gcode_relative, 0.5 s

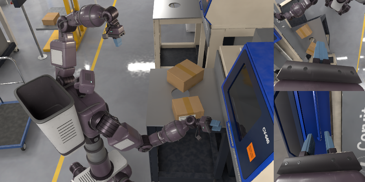R 588 -610 252, 31 -90 32, 19 -27 -94, 30. L 341 -38 692, 2 -19 -98, -26 95 -19, 0. Camera -342 -1117 1500, 43 59 -68, 76 -64 -8

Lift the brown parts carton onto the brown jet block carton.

T1 G91 G1 X1.6 Y38.7 Z12.0 A-7.0 B14.1 C12.0 S29.9
T2 G91 G1 X59.8 Y-16.3 Z-39.3 A-10.5 B4.3 C13.4 S0.4
